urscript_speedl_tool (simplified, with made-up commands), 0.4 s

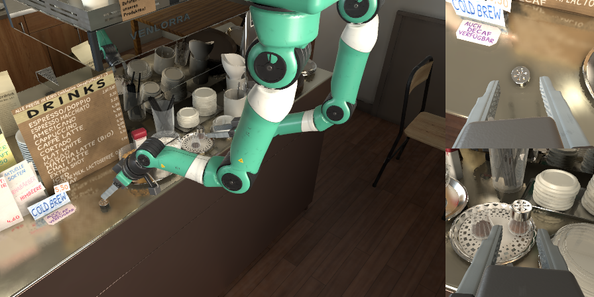R -39 833 1190, -81 39 43, 47 0 88, 40. L -334 799 850, -61 75 25, 38 0 92, 46. Base. Camera 1838, 0 61 79, 100 1 0

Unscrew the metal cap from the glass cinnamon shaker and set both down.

right: speedl(in_tool([0.002, 0.003, 0.049, 0.00, 0.00, 0.00]), a=5)
right: rq_move(128)
left: speedl(in_tool([0.000, 0.000, 0.000, 0.00, 0.00, 0.00]), a=5)
left: rq_move(108)
set_base([0.000, 0.000, 0.000])
